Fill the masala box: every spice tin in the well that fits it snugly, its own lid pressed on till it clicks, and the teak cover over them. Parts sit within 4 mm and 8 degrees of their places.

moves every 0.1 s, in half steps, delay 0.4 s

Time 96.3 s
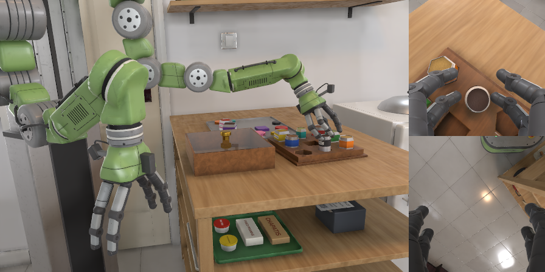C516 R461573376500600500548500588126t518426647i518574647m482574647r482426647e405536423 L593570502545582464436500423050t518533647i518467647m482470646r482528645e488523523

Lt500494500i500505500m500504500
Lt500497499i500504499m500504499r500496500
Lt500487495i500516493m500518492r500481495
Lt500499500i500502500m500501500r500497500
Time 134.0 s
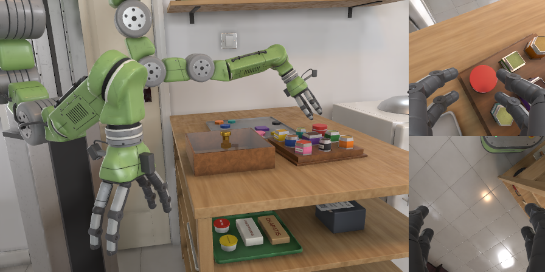C516 R461573376500600500548500588126t518426647i518574647m482574647r482426647e405535423 L594564552554582482468500405051t518534647i518466647m482466646r482534647e487517538

L441532543499538502500
L444544542499538502500
L448554539499534502500
L458550531500526500500
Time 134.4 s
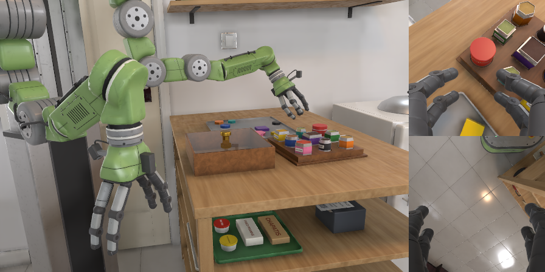C516 R461573376500600500548500588126t518426647i518574647m482574647r482426647e405535423 L582565561548582468443501418051t518534647i518466647m482466646r482534647e484517545

L470538521500518500500
L482520509500510500500
hold
hold
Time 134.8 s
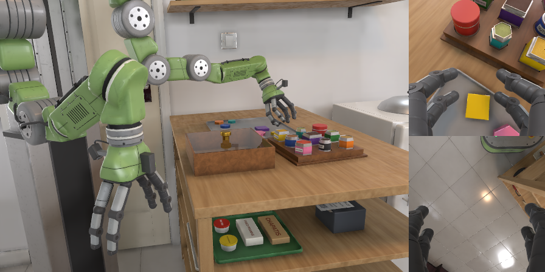C516 R461573376500600500548500588126t518426647i518574647m482574647r482426647e405535423 L571576569537582456424500436051t518534647i518466647m482466646r482534647e484518553

hold
L498512499
L498526499
L496528498
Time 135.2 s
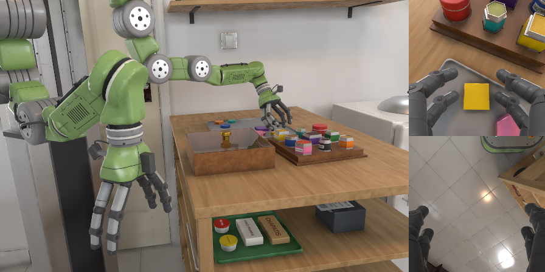C516 R461573376500600500548500588126t518426647i518574647m482574647r482426647e405535423 L568580571534581453420500441051t518534647i518466647m482466646r482534647e484519556

L496522498
hold
L496504498
hold
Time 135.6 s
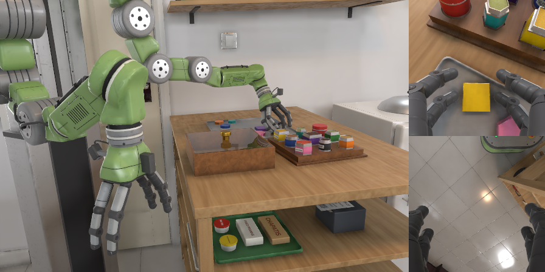C516 R461573376500600500548500588126t518426647i518574647m482574647r482426647e405535423 L568583571534582453420500441051t518534647i518466647m482466646r482534647e484520556

Lt500497500i500503500m500502500r500497500
Lt500495500i500505500m500505500r500495500
Lt500495500i500505500
Lt500495500i500505500m500505500
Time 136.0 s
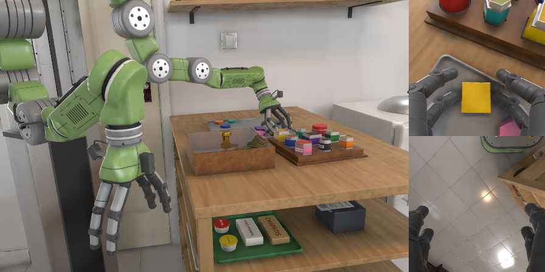C516 R461573376500600500548500588126t518426647i518574647m482574647r482426647e405535423 L568585571534582454420500440051t518534647i518466647m482466646r482534646e485520556

Lt500496500i500504500m500505500r500495500
Lr500495500
hold
Lr500495500
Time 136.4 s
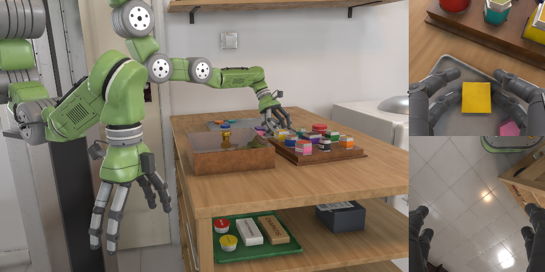C516 R461573376500600500548500588126t518426647i518574647m482574647r482426647e405535423 L568585571534582454420500440042t518529647i518471647m482470646r482532646e485520556

L498502499
L498484499t500499500i500502500r500498500
Re500498500 L496460498t500501500i500501500m500502500r500495500e494496495
L496430489501502498500t500501500r500495500e494486490
L493416474500508500500i500499500m500503500r500494500e495478487
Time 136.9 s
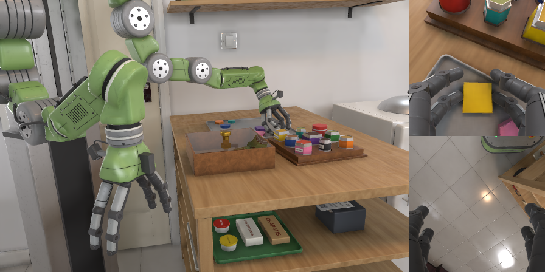C516 R461573376500600500548500588126t518426647i518574647m482574647r482426647e405535423 L568585571534582454420500440036t518525647i518474647m482473646r482530647e485520556

Re500500500 L490432444500518500500r500494499e498478477
L487460418500528500500m500504500r500494499
L487476404500532500500m500505499r500494499
L486486402499532502500t500501500i500498500m500504499r500496499
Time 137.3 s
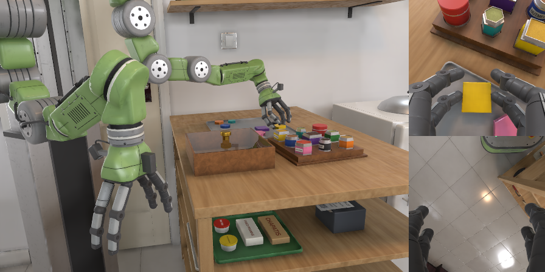C516 R462573376499600500548501588126t518426647i518574647m482574647r482426647e405534423 L568575570534582453419500441035t518526647i518475647m482472647r482528647e483519555

L485492404497532501500
L485498412497530501500i500499500m500505499
L488504434498524499500
L491508455500516500500
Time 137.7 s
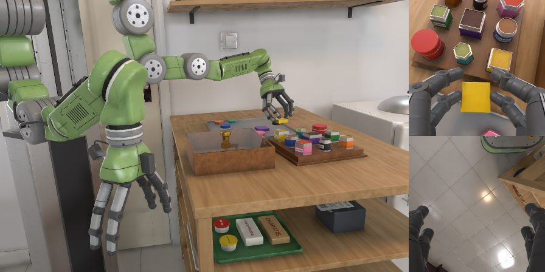C516 R461573376500600500548500588126t518426647i518574647m482574647r482426647e405534423 L565567552525582449409501458036t518526647i518474647m482471647r482527647e482516548

L495504478
Lm500506498r500496498
L498498499
hold
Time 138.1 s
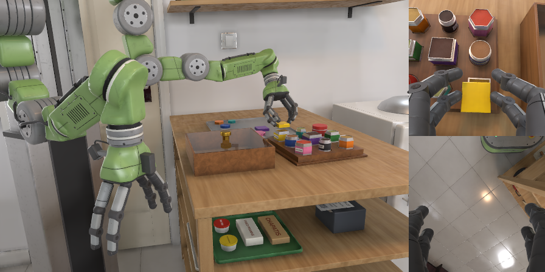C516 R461573376500600500548500588126t518426647i518574647m482574647r482426647e405534423 L563567536514582444403500476038t518527647i518473647m482471647r482527647e482516542

hold
L496506498
L497514496
L497516496
L498514499
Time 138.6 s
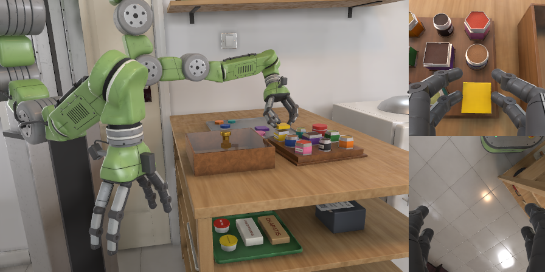C516 R461573376500600500548500588126t518426647i518574647m482574647r482426647e405534423 L563568534513582444403500477038t518527647i518473647m482473646r482528646e483516541

L497512501
L497510501t500503500i500497500m500502499r500497499
Lt500509500i500492500m500496500r500504500
L496502498t500509500i500491500m500493500r500506500
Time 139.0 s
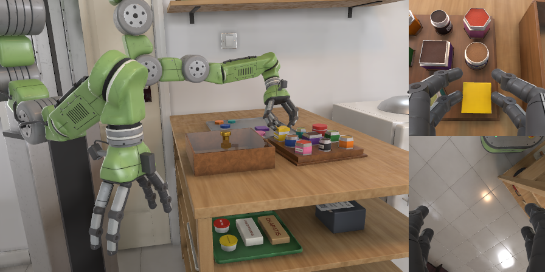C516 R461573376500600500548500588126t518426647i518574647m482574647r482426647e405534423 L563571534513582444403500478038t518527647i518473647m482473646r482528646e483517541

Lm500492500r500507500
Lr500506500
hold
L498494499
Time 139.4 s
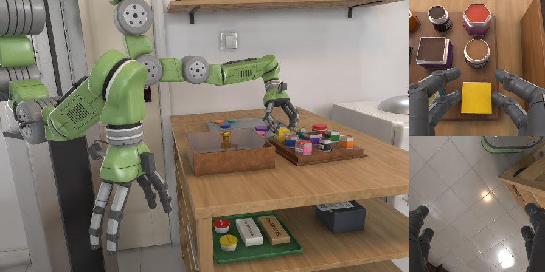C516 R461573376500600500548500588126t518426647i518574647m482574647r482426647e405534423 L563573534513582444403500477048t518533647i518468647m482471646r482530646e483518541

L498484499
L496474498t500497500i500503500m500502501r500497501
L496474500t500491500i500509500m500508501r500492501
L497476501t500488500i500512500m500512500r500488500
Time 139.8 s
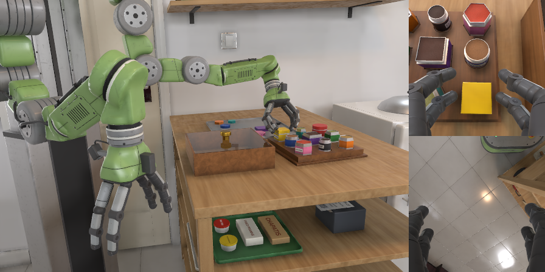C516 R461573376500600500548500588126t518426647i518574647m482574647r482426647e405534423 L563573534513582444403500477057t518536647i518464647m482464646r482536646e483519540

L498486499t500488500i500512500m500512500r500488500
Lt500492500i500508500m500509500r500491500
Lt500490497i500515496m500515496r500485496
Lt500498500i500502500m500502500r500498500
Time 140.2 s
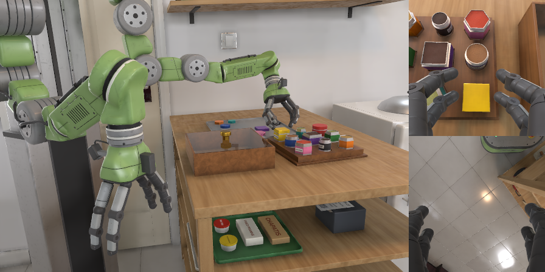C516 R461573376500600500548500588126t518426647i518574647m482574647r482426647e405534423 L562569534513582444403500477046t518531647i518468647m482468647r482532647e482517540

Lt500496499i500505499m500505499r500495499
Lt500485495i500520492m500520492r500480492
Lt500498499i500503499m500503499r500497499
Lt500504502i500495502m500495502r500505502
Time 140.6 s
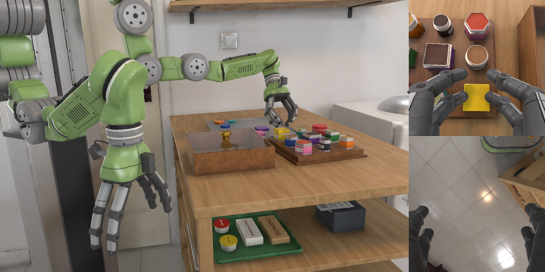C516 R461573376500600500548500588126t518426647i518574647m482574647r482426647e405534423 L563568534513582444403500477019t518518645i518483645m482483645r482517645e483516540

hold
hold
hold
L497504501
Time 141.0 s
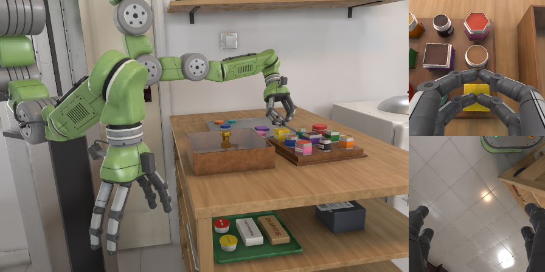C516 R461573376500600500548500588126t518426647i518574647m482574647r482426647e405534423 L563568534513582444403500477004t518511644i518492643m482491643r482509643e483516540

L495514502
L495520502
L497522501
L495532502m500499501r500500501
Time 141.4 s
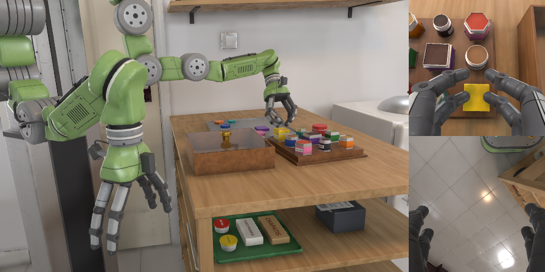C516 R461573376500600500548500588126t518426647i518574647m482574647r482426647e405534423 L563568534513582444403500477019t518518647i518483646m482483646r482517646e483516540

L495540502499500502500
L496542503m500498502
L496542503r500500502
Lr500500503
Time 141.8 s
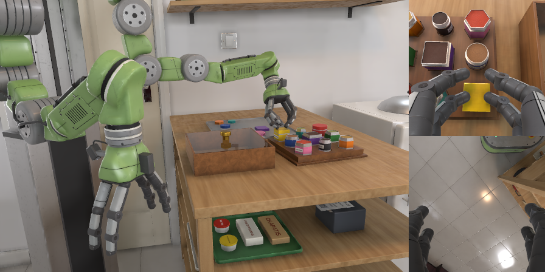C516 R461573376500600500548500588126t518426647i518574647m482574647r482426647e405534423 L563569534514582444403501477019t518518647i518482646m482483646r482518646e483517541

hold
hold
L496520500m500497503
L496500500t500504500i500496501m500493503r500503504
L498488499t500509500i500491501m500487502r500512503
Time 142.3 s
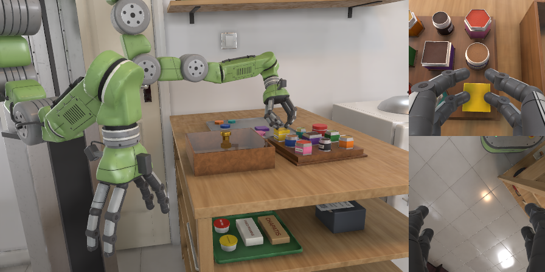C516 R460573375500600500548500588126t518426647i518574647m482574647r482426647e405534423 L563570534515582444403502477019t518518647i518482646m482483646r482519645e483517541

L496480503t500514500i500486500m500479501r500521502e496500500
L487480522498494499500t500516500i500483500m500479499r500523499e490504506
L475488546500488500500m500490499r500512498e481504515
L465494572500482500500m500498499r500504498e474502521
L462500591500476500500m500502499r500499499e469504527
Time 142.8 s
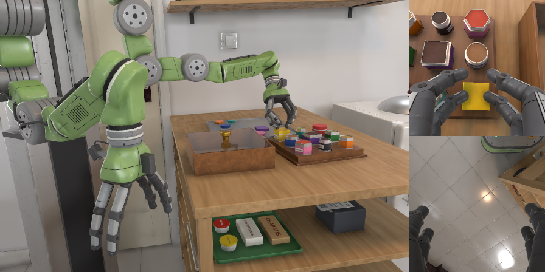C516 R462573376499600500548500588126t518426647i518574647m482574647r482426647e405534423 L563569534513582444403500477027t518522647i518479647m482478648r482520648e483516541

L460512601500474500500e468510529
L461526599500474500500e471514528
L465540590500476500500
L469550578500480500500
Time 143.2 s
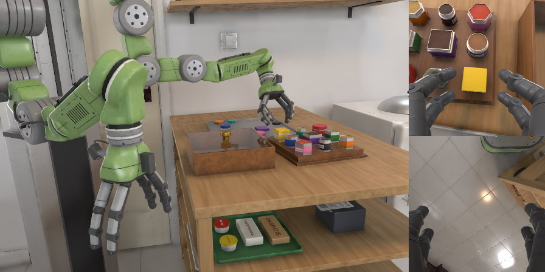C516 R461573376500600500548500588126t518426647i518574647m482574647r482426647e405534423 L559566543517582445405500470058t518537647i518463647m482461647r482539647e479517543

L474546558503486499500
L482534538503490499500
L489518517
hold
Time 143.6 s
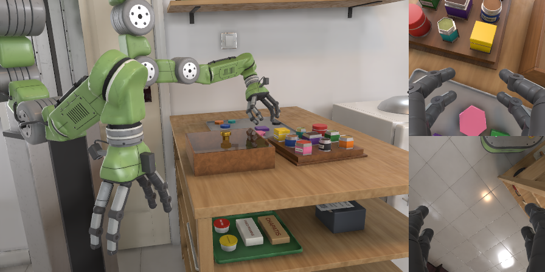C516 R461573376500600500548500588126t518426647i518574647m482574647r482426647e405534423 L551572564527581449412499452059t518538647i518462647m482463647r482538647e473520550

hold
hold
L499512497500498500500
L501524498
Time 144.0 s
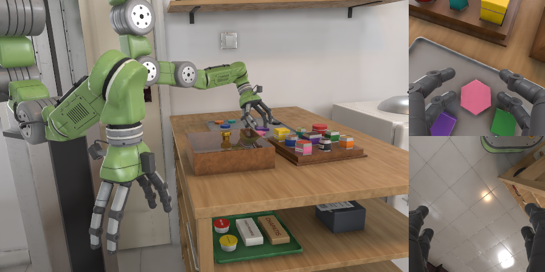C516 R461573376500600500548500588126t518426647i518574647m482574647r482426647e405534423 L548580573531581451416500446059t518538647i518462647m482463647r482538647e471523553

L498528499500498500500
L498522499
L496514498
hold
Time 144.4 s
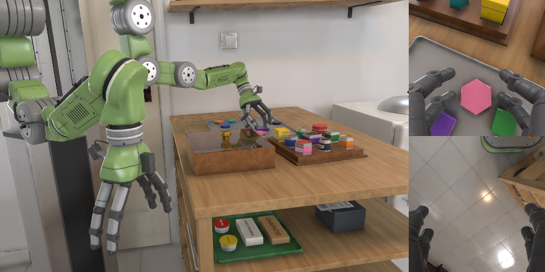C516 R461573376500600500548500588126t518426647i518574647m482574647r482426647e405534423 L548580573532582452416500445059t518538647i518462647m482463647r482538647e471524552

Lr500499500
Lt500497500i500503500m500503500r500497500
Lt500495500i500505500m500505500r500495500
Lt500495500i500505500
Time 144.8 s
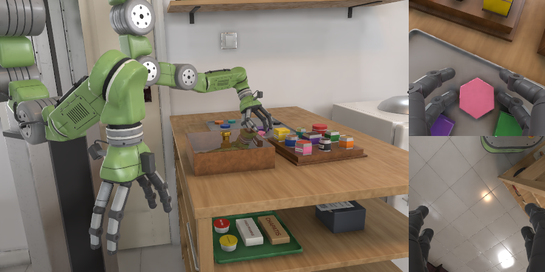C516 R461573376500600500548500588126t518426647i518574647m482574647r482426647e405534423 L548585573532582452417500444059t518538647i518462647m482463646r482539647e471525552

Lt500495500i500505500m500505500
Lt500496500i500504500m500505500r500495500
Lm500505500r500495500
hold
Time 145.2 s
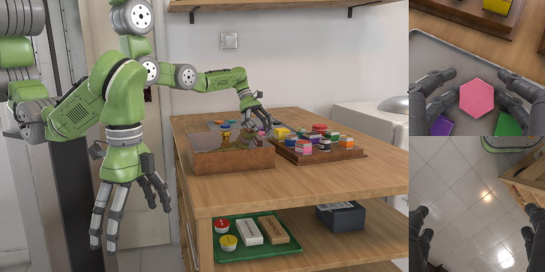C516 R461573376500600500548500588126t518426647i518574647m482574647r482426647e405534423 L548585573532582452417500444053t518534647i518465647m482464646r482538646e471525552

Lm500504500r500495500
L496502498r500495500
L496484498
L498458499t500499500i500501500m500501500r500499500
L501428494t500500499m500502500r500495500
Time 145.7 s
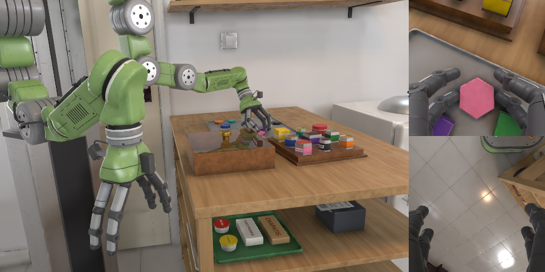C516 R461573376500600500548500588126t518426647i518574647m482574647r482426647e405534423 L548585573532582452417500444044t518530647i518470647m482467647r482536647e471525552

L502414483t500500499m500503500
L511426454500498500500t500501500r500494500
L522450424500496500500r500494500
L528474407500494500500m500505499r500494499
